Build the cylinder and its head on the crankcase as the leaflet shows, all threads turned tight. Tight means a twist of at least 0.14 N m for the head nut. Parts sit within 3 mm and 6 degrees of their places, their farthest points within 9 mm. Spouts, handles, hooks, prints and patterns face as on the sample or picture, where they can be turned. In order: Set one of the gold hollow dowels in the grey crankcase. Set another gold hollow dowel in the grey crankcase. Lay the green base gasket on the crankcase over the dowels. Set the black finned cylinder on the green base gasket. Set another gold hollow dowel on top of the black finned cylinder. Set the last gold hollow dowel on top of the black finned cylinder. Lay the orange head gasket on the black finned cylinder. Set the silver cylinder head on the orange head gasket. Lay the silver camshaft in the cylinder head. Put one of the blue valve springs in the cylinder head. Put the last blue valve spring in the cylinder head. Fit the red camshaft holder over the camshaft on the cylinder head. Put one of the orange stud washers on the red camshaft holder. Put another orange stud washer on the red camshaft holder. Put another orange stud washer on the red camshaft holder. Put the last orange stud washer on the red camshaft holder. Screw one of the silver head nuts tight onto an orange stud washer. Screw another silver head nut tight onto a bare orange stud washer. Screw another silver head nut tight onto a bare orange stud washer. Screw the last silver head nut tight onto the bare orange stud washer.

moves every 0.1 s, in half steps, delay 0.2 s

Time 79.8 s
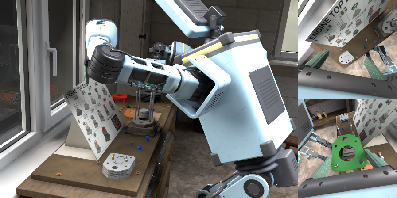C517 R513603672487564424402502518103e596573711 L459583566500600500591500541110e472549493

R479504401
R484504421
R488502445e479496492
R493500471
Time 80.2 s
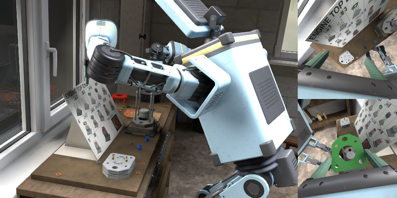C517 R508602650487564424402502518103e590574709 L459583566500600500591500541110e472549493

hold
hold
hold
hold
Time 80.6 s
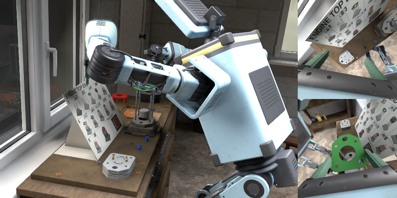C517 R507603643487564424402502518103e586573707 L459583566500600500591500541110e472549493

R500512500
R502522501
R502522501
R500518500
R500518500
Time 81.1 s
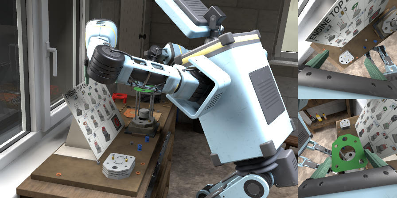C517 R507605643487564424402502518103e587574707 L459583566500600500591500541110e472549493

R500516500
R500510500
hold
hold
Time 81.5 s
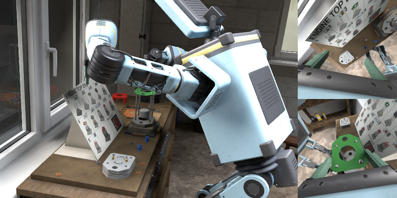C517 R507609643487564424402502518103e587576707 L459583566500600500591500541110e472549493

hold
R500520500
R500544500
R500558500
